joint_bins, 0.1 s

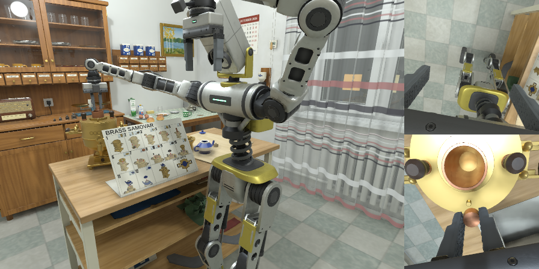R joints 120 73 -103 50 86 -108 73, 387 -632 336, 0 0 -100, -99 13 0, 21. L joints 157 34 -111 95 145 -106 59, 307 148 528, 0 0 -100, 0 -100 0, 110. Torso joints 474. Base. Camera 711 666 524, -59 -76 -27, -79 61 -1

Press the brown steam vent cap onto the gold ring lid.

125 130 128 131 129 131 130 0 128 128 128 128 128 128 128 255 128 128 128 128
